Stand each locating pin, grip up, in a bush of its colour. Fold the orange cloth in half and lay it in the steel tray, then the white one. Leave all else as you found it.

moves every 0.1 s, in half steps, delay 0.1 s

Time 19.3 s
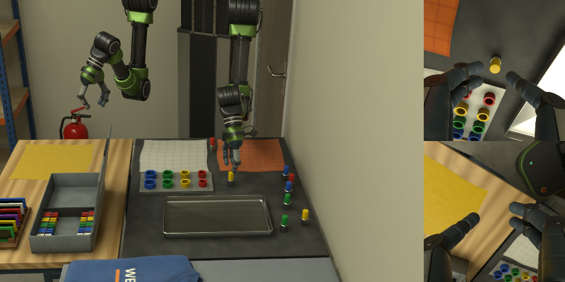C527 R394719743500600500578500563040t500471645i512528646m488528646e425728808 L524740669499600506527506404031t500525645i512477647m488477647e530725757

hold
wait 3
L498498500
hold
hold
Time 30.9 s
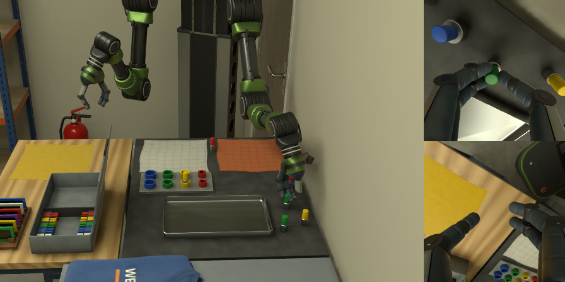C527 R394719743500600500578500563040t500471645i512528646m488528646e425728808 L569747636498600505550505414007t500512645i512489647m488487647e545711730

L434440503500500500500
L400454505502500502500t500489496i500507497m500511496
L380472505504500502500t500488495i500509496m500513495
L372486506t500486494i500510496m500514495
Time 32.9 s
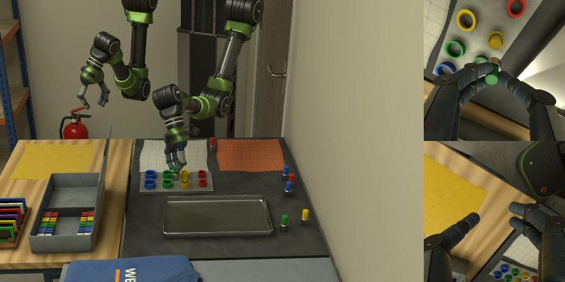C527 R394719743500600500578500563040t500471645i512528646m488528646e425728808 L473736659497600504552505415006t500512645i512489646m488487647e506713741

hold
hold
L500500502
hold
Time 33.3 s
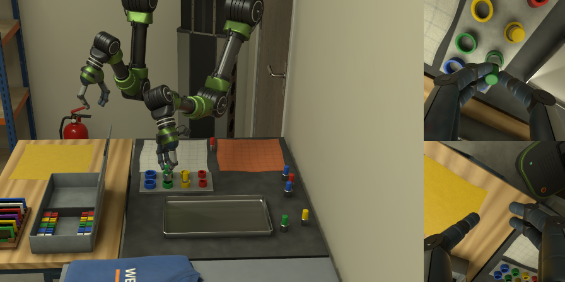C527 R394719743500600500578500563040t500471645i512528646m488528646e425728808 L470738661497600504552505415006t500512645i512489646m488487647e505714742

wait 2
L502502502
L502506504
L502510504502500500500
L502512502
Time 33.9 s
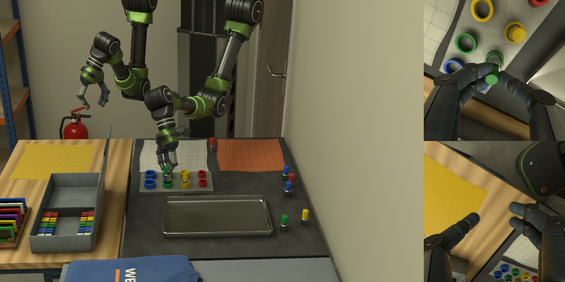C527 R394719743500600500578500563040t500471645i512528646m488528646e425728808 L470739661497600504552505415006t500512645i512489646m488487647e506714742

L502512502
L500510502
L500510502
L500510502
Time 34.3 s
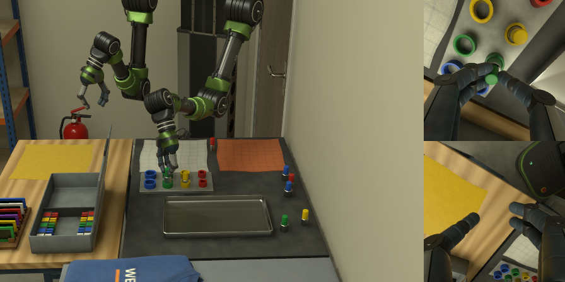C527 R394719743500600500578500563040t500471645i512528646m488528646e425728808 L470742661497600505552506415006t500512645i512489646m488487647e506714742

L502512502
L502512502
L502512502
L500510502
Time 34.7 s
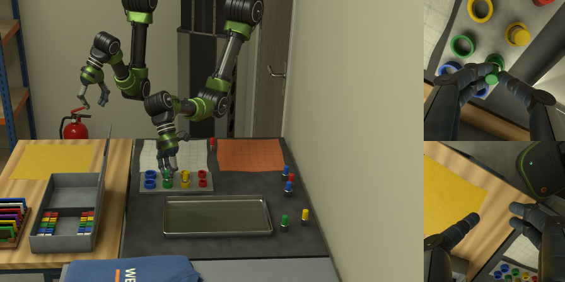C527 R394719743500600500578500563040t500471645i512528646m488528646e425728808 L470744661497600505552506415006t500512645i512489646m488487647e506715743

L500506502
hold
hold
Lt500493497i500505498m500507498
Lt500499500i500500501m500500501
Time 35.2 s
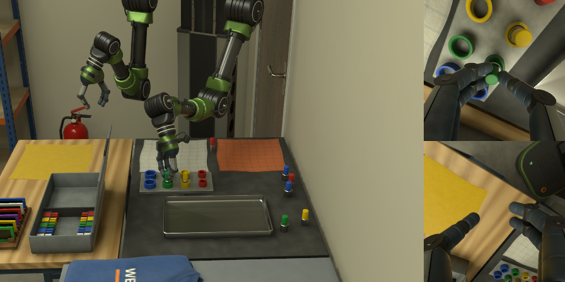C527 R394719743500600500578500563040t500471645i512528646m488528646e425728808 L470745661497600505552506415006t500512645i512489646m488487647e506715743

Lt500502500i500498500m500498500
Lt500503500i500497500m500497500
Lt500503499i500496499m500496499
Lt500508500i500491500m500492499
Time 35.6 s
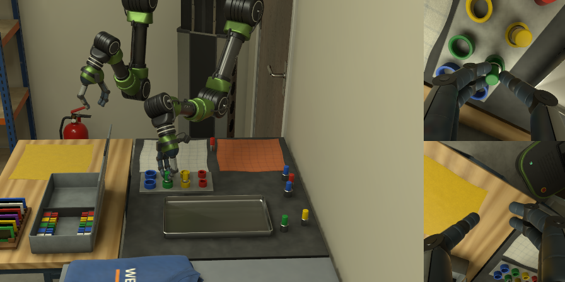C527 R394719743500600500578500563040t500471645i512528646m488528646e425728808 L470745661497600505552506415013t500515645i512486646m488484647e506715743

Lt500508500i500491500
Lm500495500
Li500497500m500498500
hold
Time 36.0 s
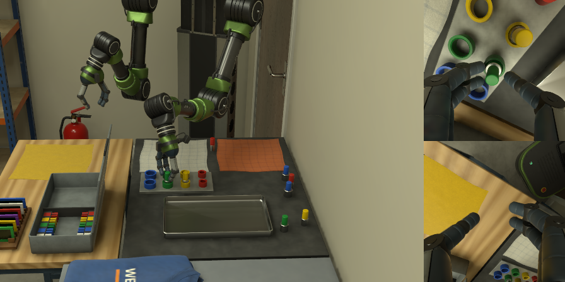C527 R394719743500600500578500563040t500471645i512528646m488528646e425728808 L470745661497600505552506415028t500523645i512478646m488478647e506715743

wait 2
L502496502
hold
L502492502
L500488502
L506472501t500502500i500498500m500498500
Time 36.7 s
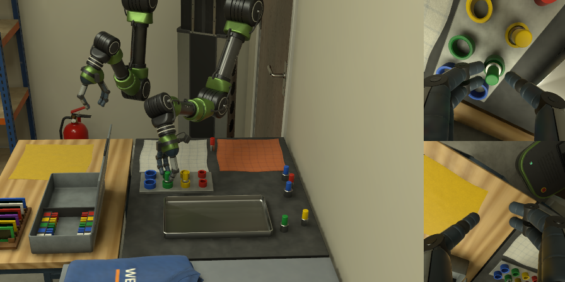C527 R394719743500600500578500563040t500471645i512528646m488528646e425728808 L470745661497600505552506415028t500523645i512478646m488478647e506715743

L514452500
L542448499500496500500
L582462495498490500500
L618482495500484500500
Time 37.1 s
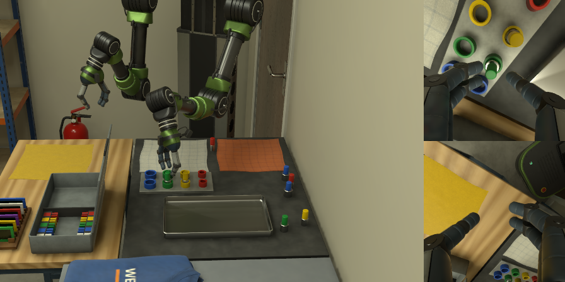C527 R394719743500600500578500563040t500471645i512528646m488528646e425728808 L472739661497600505552506415031t500525645i512476646m488476647e507714742

L636492493500482500500
L640496493500482500500
L640498493500482500500
L640500493500482498500
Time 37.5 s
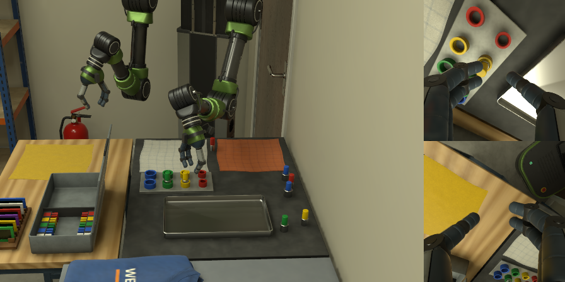C527 R394719743500600500578500563040t500471645i512528646m488528646e425728808 L496736660496600504561506421032t500525645i512476646m488476647e518718743

L640500495500482498500
L640500495500482498500
L640498493500482500500
L640498493500482500500
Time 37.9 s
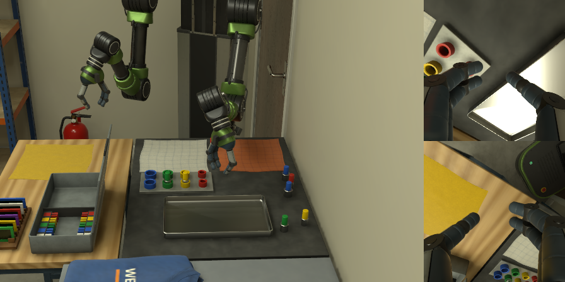C527 R394719743500600500578500563040t500471645i512528646m488528646e425728808 L520736658496600504569506428032t500525645i512476646m488476647e526719744

L640498493500482498500
L638498493500482498500
L638498495500482498500
L638502495498482498500
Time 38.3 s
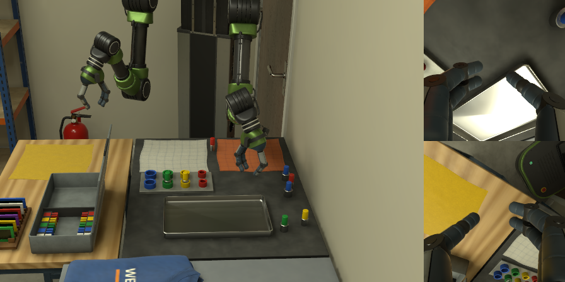C527 R394719743500600500578500563040t500471645i512528646m488528646e425728808 L544736656495600504577506436032t500525645i512476646m488476647e535719742

L636506493498484498500
L620510495
L596516496500494500500
L564516499
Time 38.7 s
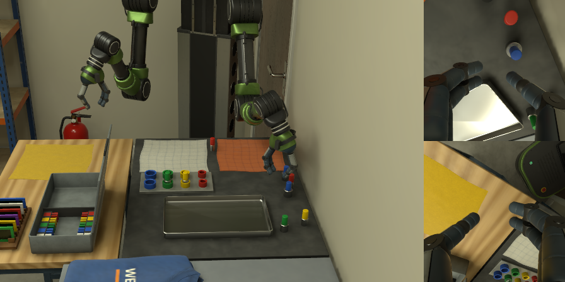C527 R394719743500600500578500563040t500471645i512528646m488528646e425728808 L566738655495600503582505442032t500525645i512476646m488476647e542718741

L532510501
hold
hold
hold
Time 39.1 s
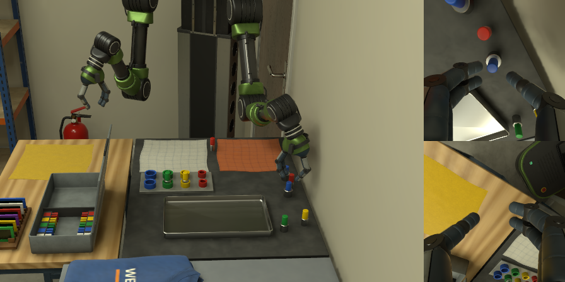C527 R394719743500600500578500563040t500471645i512528646m488528646e425728808 L572740654495600503582506443032t500525645i512476646m488476647e544717740

hold
hold
L498514502t500499500i500501500m500501500
L498530504500500498500t500495499i500504499m500504499
L498540504t500496500i500505500m500505500
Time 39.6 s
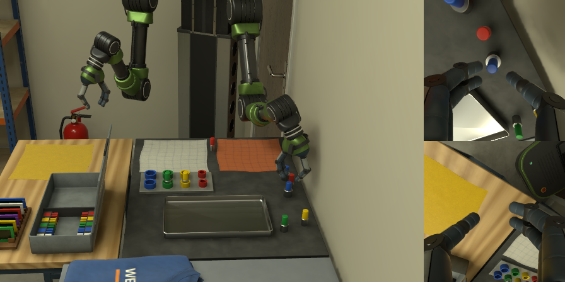C527 R394719743500600500578500563040t500471645i512528646m488528646e425728808 L572741654495600503582505443031t500525645i512476646m488476647e544718741

L498538504t500496500m500505500
L498528502t500497501i500504501m500504501
L500514502t500496500i500504500m500505500
Lt500496500i500505500m500505500
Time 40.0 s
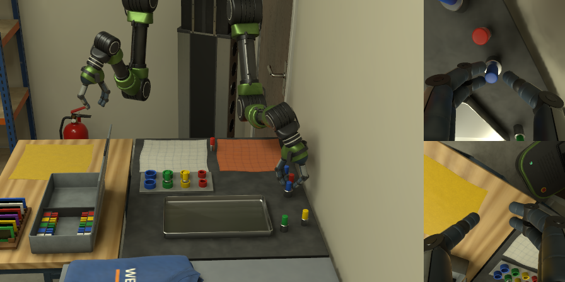C527 R394719743500600500578500563040t500471645i512528646m488528646e425728808 L572747655496600503582505443021t500520645i512481647m488482647e543719743

Lt500495500i500505500m500506500
Lt500496500i500505500m500501500
Lt500496500i500505500
Lt500495500i500505500
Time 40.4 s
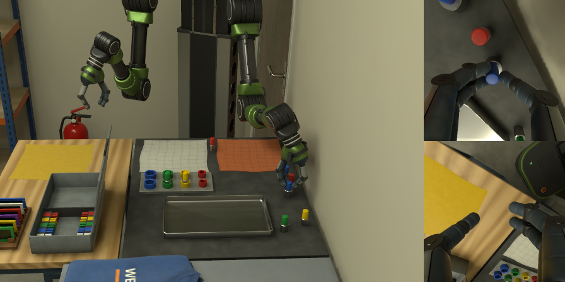C527 R394719743500600500578500563040t500471645i512528646m488528646e425728808 L572748655496600503582505443011t500515645i512487647m488485647e543719743

Lt500499500i500501500m500502500
Lt500496498i500504498m500506498
Lt500493496i500507496m500510496
Lt500491495i500509496m500510496
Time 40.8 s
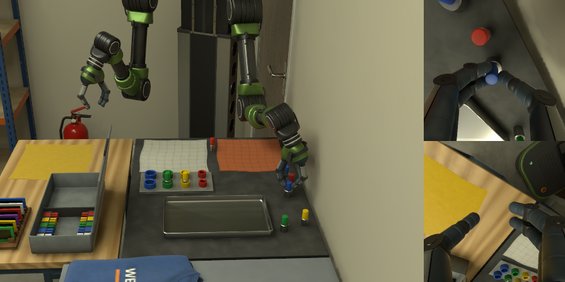C527 R394719743500600500578500563040t500471645i512528646m488528646e425728808 L572748655496600503582505443009t500513645i512488647m488486647e543719743

Lt500491496i500507497
L496482500
L490456499
L466440488
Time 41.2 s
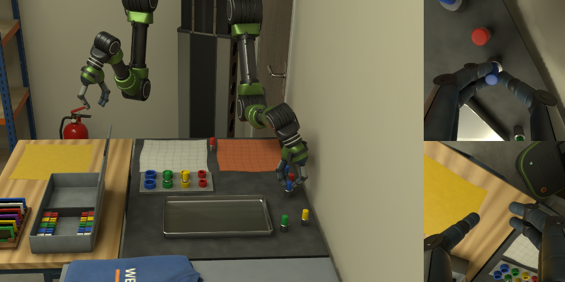C527 R394719743500600500578500563040t500471645i512528646m488528646e425728808 L572747655496600503582505443007t500512644i512489646m488487646e543719743

L431440473500502500500
L397456459500504500500t500490496i500508497m500509497
L378474451t500489495i500509496m500510496
L370486450500504500500t500487495i500511496m500512496
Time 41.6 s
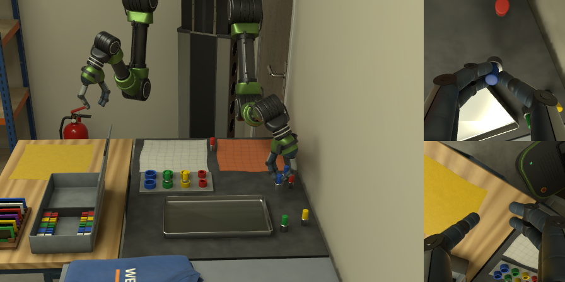C527 R394719743500600500578500563040t500471645i512528646m488528646e425728808 L557738648496600503581505442007t500512644i512489646m488487646e538715736

L368492450500506500500
L366492452i500510496
L365492458500506502500
L364492466498506502500
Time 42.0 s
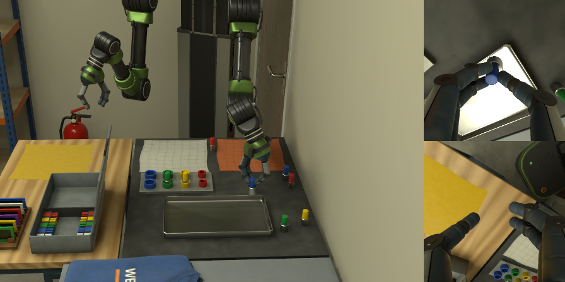C527 R394719743500600500578500563040t500471645i512528646m488528646e425728808 L538737641497600503580505440006t500512644i512489646m488487647e532712731

L361494479
L360494493498506500500
L360494505
L359494517500506500500
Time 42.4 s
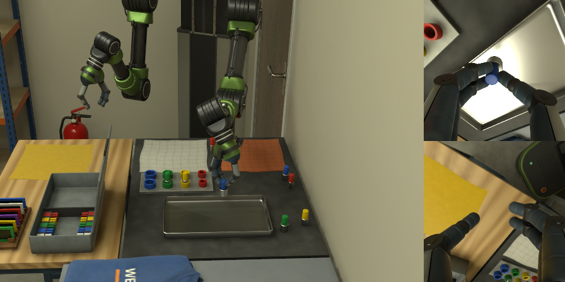C527 R394719743500600500578500563040t500471645i512528646m488528646e425728808 L514737637496600503578505437006t500512644i512489646m488487647e522708727

L362492529500506502500
L366494543500506502500
L369494554
L372494562500504500500
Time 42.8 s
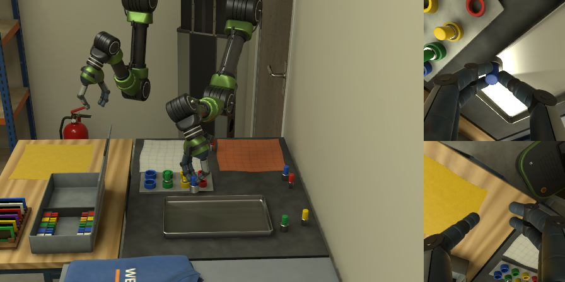C527 R394719743500600500578500563040t500471645i512528646m488528646e425728808 L490736642496600503575505435006t500512644i512489646m488487647e511706728

L374494564500506500500
L376496566
L378496565500506502500
L394504558
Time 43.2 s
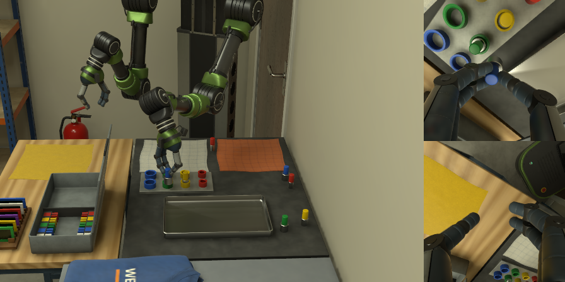C527 R394719743500600500578500563040t500471645i512528646m488528646e425728808 L466736654497600503573504432006t500512644i512489646m488487647e499706733

L420516543
L453520527502502500500
hold
L494504505
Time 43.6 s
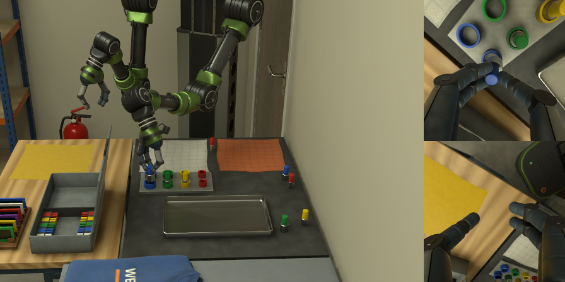C527 R394719743500600500578500563040t500471645i512528646m488528646e425728808 L455738660497600504572505431006t500512644i512489646m488487647e495705736

hold
hold
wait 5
L504500504
L505504506498502502500
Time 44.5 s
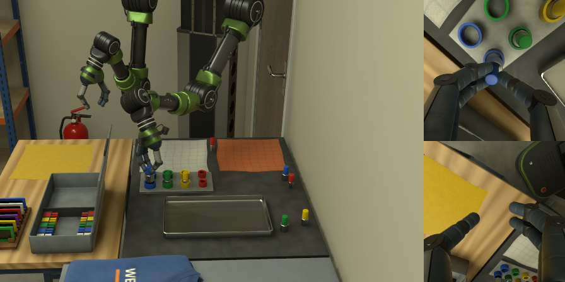C527 R394719743500600500578500563040t500471645i512528646m488528646e425728808 L455739660497600504572505431006t500512644i512489646m488487647e495705736

L505506506
L502508504
L502510504
L502512502
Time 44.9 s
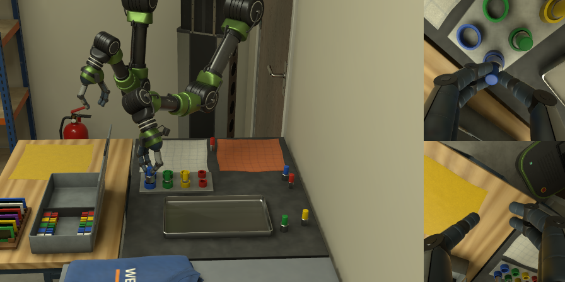C527 R394719743500600500578500563040t500471645i512528646m488528646e425728808 L455740660496600503572505430006t500512644i512489646m488487647e496706737

L502512502
L502510502
L502512502
L502510502
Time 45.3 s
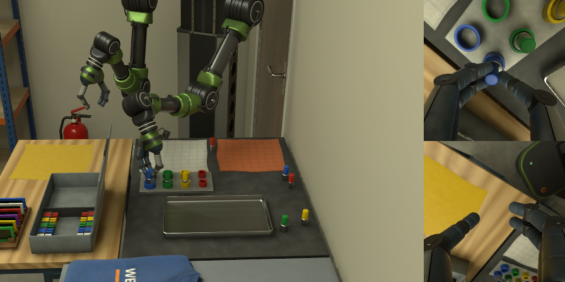C527 R394719743500600500578500563040t500471645i512528646m488528646e425728808 L455742660496600503572505430006t500512644i512489646m488487647e496707737

L502510502
L502510502
L502510502
hold
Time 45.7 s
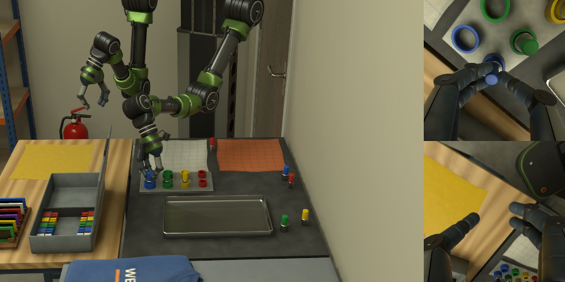C527 R394719743500600500578500563040t500471645i512528646m488528646e425728808 L455745660496600503572505430006t500512644i512489646m488487647e496707738

hold
Lt500491496i500508497m500510496
Lt500496499i500503499m500504499
Lt500501500i500499500m500499500
Lt500502500i500498500m500498500
Lt500503500i500497500m500497500
Lt500504500i500496500m500496500
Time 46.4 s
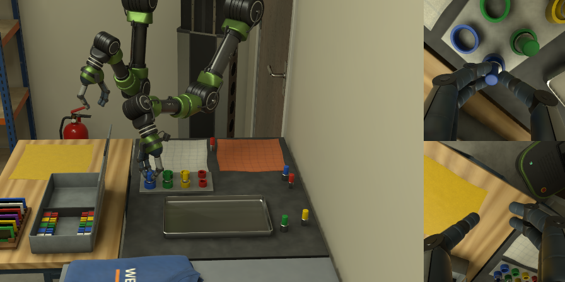C527 R394719743500600500578500563040t500471645i512528646m488528646e425728808 L455745660496600503572505430010t500514645i512487646m488485647e496707738

Lt500508500i500490500m500492499
hold
Lt500505501i500494500m500496500
hold
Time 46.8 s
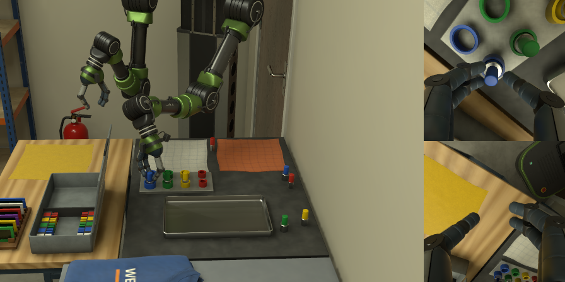C527 R394719743500600500578500563040t500471645i512528646m488528646e425728808 L455745660496600503572505430025t500521645i512479646m488478646e497707738

hold
L500496502t500501500
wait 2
L500494500
L502490500
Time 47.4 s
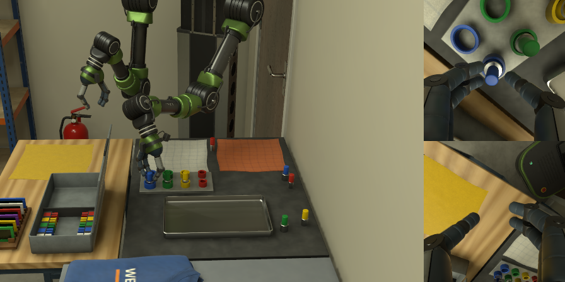C527 R394719743500600500578500563040t500471645i512528646m488528646e425728808 L455745660496600503572505430028t500523645i512478646m488478647e496707738

L502482502t500502500i500498500m500498500
L508466499
L517450494
L550454477500504500500
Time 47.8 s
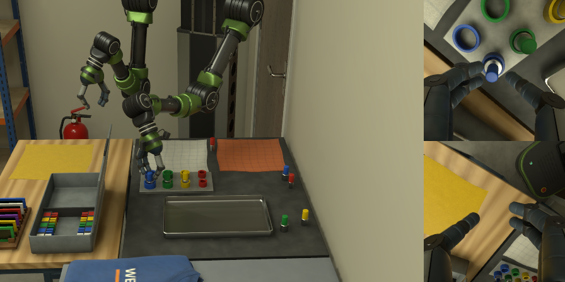C527 R394719743500600500578500563040t500471645i512528646m488528646e425728808 L455742660496600503572505430031t500525646i512477646m488477647e496707737

L582468461500508500500
L609486448500510500500
L621494443500510500500
L623498443500510500500
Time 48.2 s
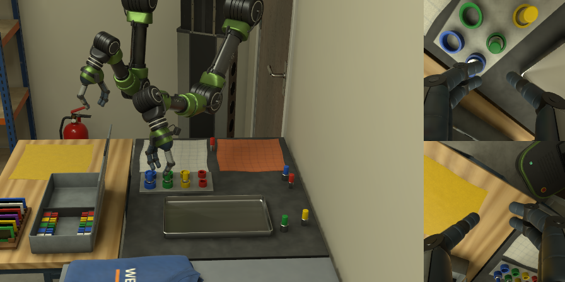C527 R394719743500600500578500563040t500471645i512528646m488528646e425728808 L469736653496600504568505427032t500525646i512476646m488476647e503707734

L623500443500512500500
L623500443500512498500
L623498443500512498500
L620498441498510500500
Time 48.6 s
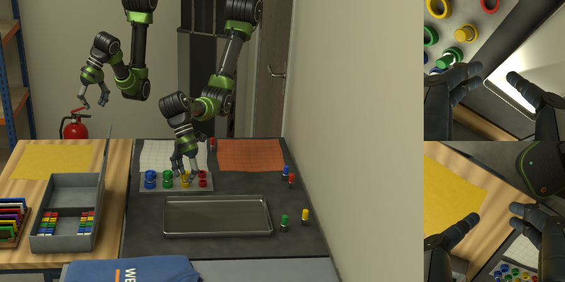C527 R394719743500600500578500563040t500471645i512528646m488528646e425728808 L490736643496600504563506423032t500525646i512476646m488476647e512707729

L620498441498510500500
L621498443498510500500
L621498443500512500500
L621498443500512498500
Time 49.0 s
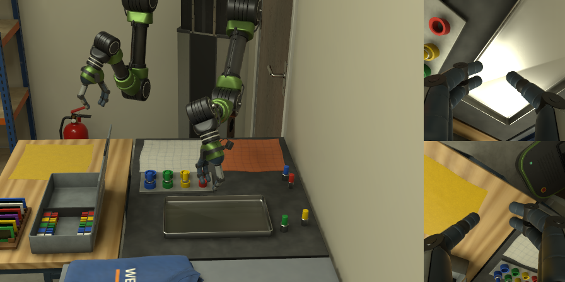C527 R394719743500600500578500563040t500471645i512528646m488528646e425728808 L508736633496600504559506419032t500525646i512476646m488476647e519706725

L621498443498512498500
L621498443498510498500
L621496443498510500500
L621496443498510500500
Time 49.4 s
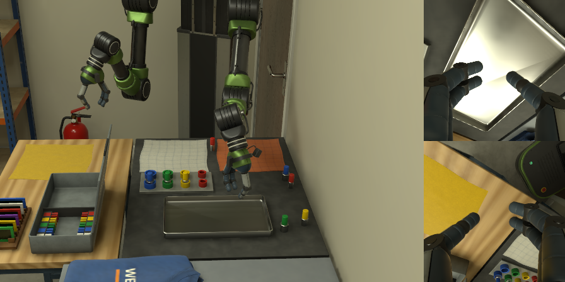C527 R394719743500600500578500563040t500471645i512528646m488528646e425728808 L531737622497600505553506415032t500525646i512476646m488476647e530699717

L621498443498510500500
L619502445498510500500
L613506448498510500500
L594512456
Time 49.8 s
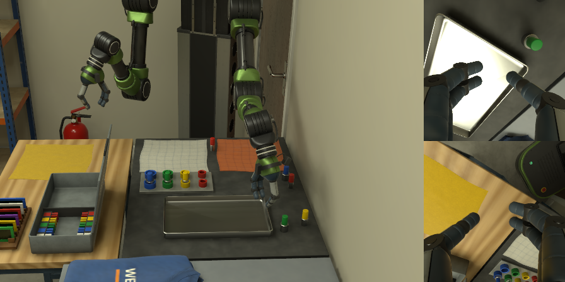C527 R394719743500600500578500563040t500471645i512528646m488528646e425728808 L549737613497600505548506412032t500525646i512476646m488476647e538692711

L571516466
L542512481
hold
hold
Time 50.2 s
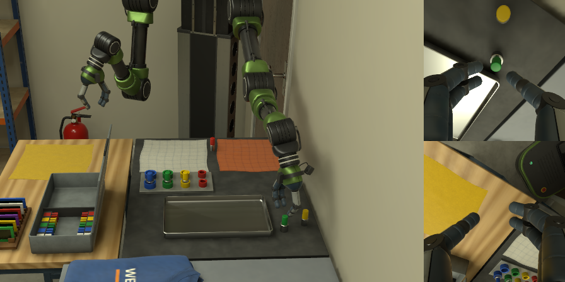C527 R394719743500600500578500563040t500471645i512528646m488528646e425728808 L563740605497600505545506411032t500525646i512476646m488476647e545680704

hold
hold
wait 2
L496498504
hold
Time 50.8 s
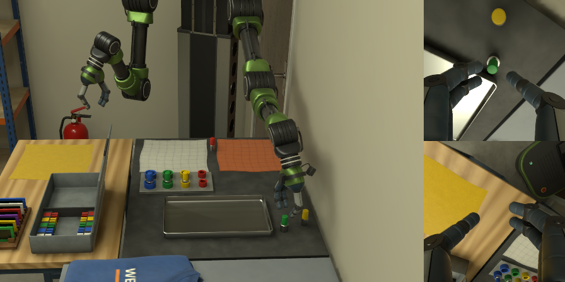C527 R394719743500600500578500563040t500471645i512528646m488528646e425728808 L564740605497600504545505411032t500525646i512476646m488476647e545681705

hold
hold
L498512504t500497500i500503500m500504500
L498528504t500497499i500502499m500502499
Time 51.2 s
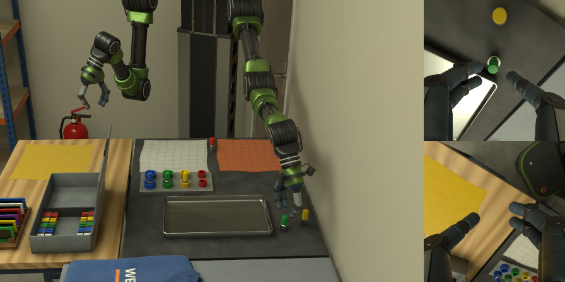C527 R394719743500600500578500563040t500471645i512528646m488528646e425728808 L563740605497600504545505411032t500525646i512476646m488476647e545681705

L498538504500500498500t500492498i500505499m500506499
L498536502t500495500i500504500m500505500
L496526502
L496514504500500500500t500498501i500503501m500504501
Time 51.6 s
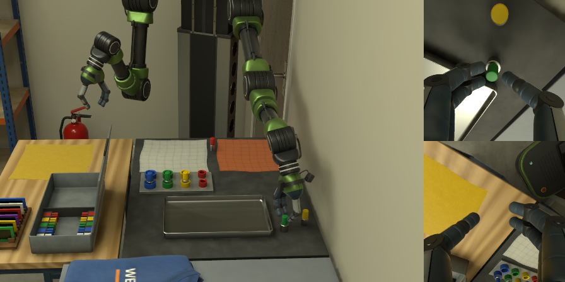C527 R394719743500600500578500563040t500471645i512528646m488528646e425728808 L563746605498600505546505411021t500519645i512481646m488481646e545680704

L498504504t500496500i500504500m500504500
Lt500496500i500504500m500505500
Lt500496500i500505500m500505500
Lt500496500i500504500m500505500
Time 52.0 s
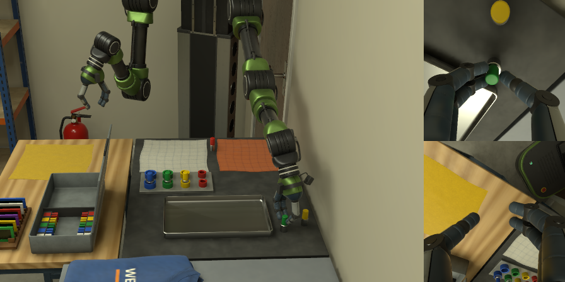C527 R394719743500600500578500563040t500471645i512528646m488528646e425728808 L563748605498600505546505411013t500515645i512484646m488485647e545680704

Lt500496500i500504500m500500499
Lt500501500i500505500m500500499
Lt500498499i500502500m500504499
Lt500493497i500505498m500509498
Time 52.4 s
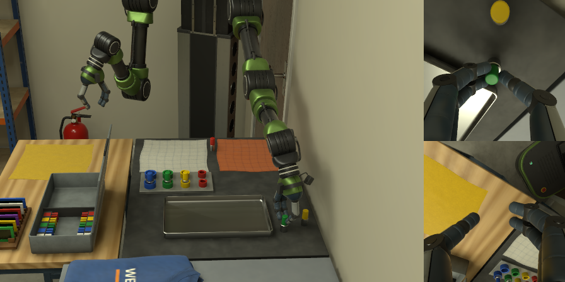C527 R394719743500600500578500563040t500471645i512528646m488528646e425728808 L563748605498600505546505411010t500514646i512488647m488486647e545679704

Lt500488495i500506497m500511497
Li500506497
L497482506i500506497
L493454513
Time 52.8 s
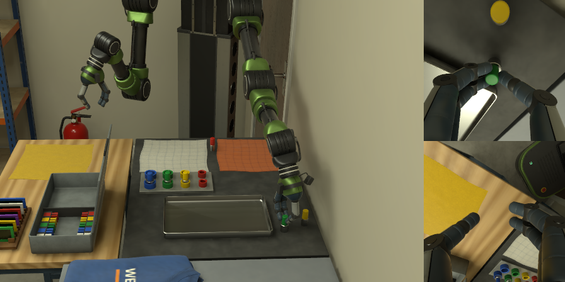C527 R394719743500600500578500563040t500471645i512528646m488528646e425728808 L563748605498600505546505411007t500513645i512488646m488487647e545680704

L483438532
L466442562500498500500
L452458592t500489496i500508497m500511496
L440474613t500487495i500509496m500512495
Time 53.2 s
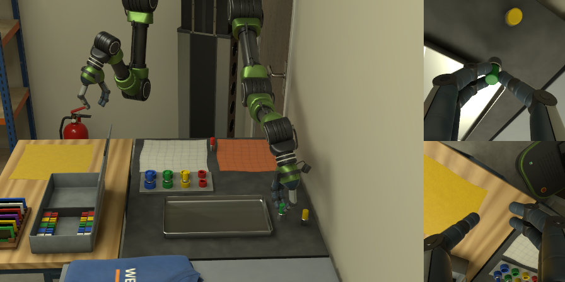C527 R394719743500600500578500563040t500471645i512528646m488528646e425728808 L559739613498600504546505411007t500512645i512488646m488487647e542693712

L435486624502498500500t500486494i500510496m500513495
L431492628
L427496627502498500500
L423496625502498500500
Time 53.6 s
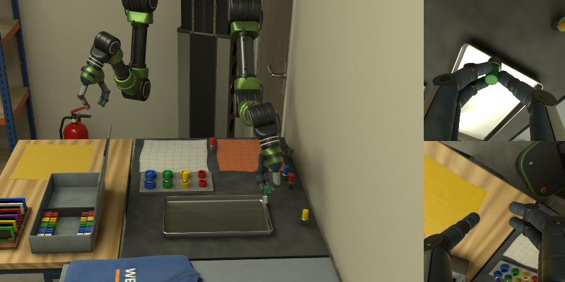C527 R394719743500600500578500563040t500471645i512528646m488528646e425728808 L548737634498600504547504412007t500512645i512488646m488487647e537710729

L416496620502496500500
L408496613
L399496604
L389496592502498502500
